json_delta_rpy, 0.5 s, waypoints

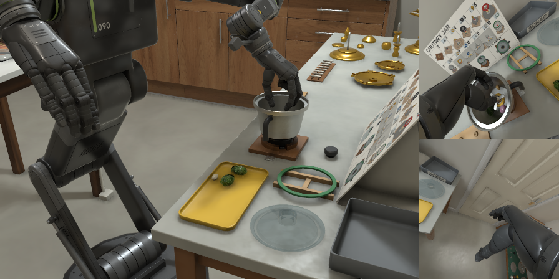R 424 -379 320, 0 0 -100, 100 0 0, 96, tips 15 -12 123, 21 106 124, 4 106 125, -13 107 122, -28 104 102. L 417 220 135, 0 0 -100, -97 -24 0, 26, tips 14 -27 124, 24 -69 125, 6 -68 126, -10 -41 57, -22 -41 52. Base. Camera 991 -700 584, -59 67 -46, 76 65 -3

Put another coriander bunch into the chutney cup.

{"right": {"position": {"x": 0.4, "y": -0.6, "z": -0.4}, "rotation": {"roll": 0.1, "pitch": 0.0, "yaw": -0.1}}, "left": {"position": {"x": 1.9, "y": -90.5, "z": 29.5}, "rotation": {"roll": 0.0, "pitch": 0.1, "yaw": -13.4}, "grip": 0.45, "thumb": {"thumb_x": 0.9, "thumb_y": 9.6, "thumb_z": 0.0}, "index": {"index_x": 0.0, "index_y": -7.3, "index_z": 0.0}, "middle": {"middle_x": 0.0, "middle_y": -8.2, "middle_z": 0.0}, "ring": {"ring_x": 0.0, "ring_y": -0.3, "ring_z": 7.5}, "little": {"little_x": 0.4, "little_y": 1.4, "little_z": 6.0}}, "base": {"forward": 0.0, "left": -0.1, "turn_left": 0.0}}
